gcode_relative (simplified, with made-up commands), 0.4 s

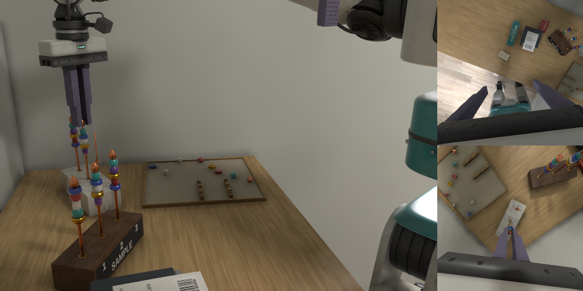R 413 -684 181, 0 0 -100, 98 22 0, 12. L 369 -50 404, 0 0 -100, 0 -100 0, 128. Base. Camera 770 158 416, -63 -71 -32, -75 66 0

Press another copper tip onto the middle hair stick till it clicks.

T1 G91 G1 X-0.8 Y-0.1 Z-7.6 A-0.2 B-0.1 C0.0 S0.1
